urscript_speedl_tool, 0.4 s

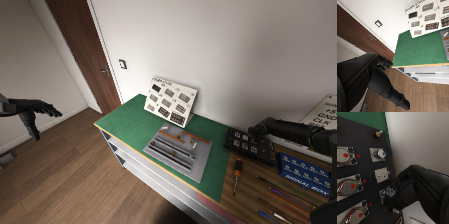R 543 595 434, 35 92 -20, 5 20 98, 18, tips 13 18 104, 12 61 105, 6 36 62, -8 34 55, -18 32 50. L -376 259 241, 0 100 0, 13 0 -99, 81, tips 13 10 103, 18 -89 104, 3 -90 105, -11 -90 102, -24 -88 86. Base. Camera 662, 0 65 76, 100 0 0

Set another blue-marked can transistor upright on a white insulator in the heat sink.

speedl(in_tool([0.000, 0.000, 0.000, -0.05, 0.00, 0.00]), a=5) # right
rq_move(255) # right
set_thumb([0.007, 0.064, -0.020]) # right
set_index([0.010, -0.063, -0.022]) # right
set_middle([0.000, 0.000, -0.008]) # right
set_ring([0.000, 0.000, -0.007]) # right
set_little([0.002, 0.000, -0.005]) # right
speedl(in_tool([0.000, 0.000, 0.000, 0.00, 0.00, 0.00]), a=5) # left
rq_move(0) # left
set_thumb([0.000, 0.000, 0.000]) # left
set_index([0.000, 0.000, 0.000]) # left
set_middle([0.000, 0.000, 0.000]) # left
set_ring([0.000, 0.000, 0.000]) # left
set_little([0.000, 0.000, 0.000]) # left
set_base([0.000, 0.000, 0.000])
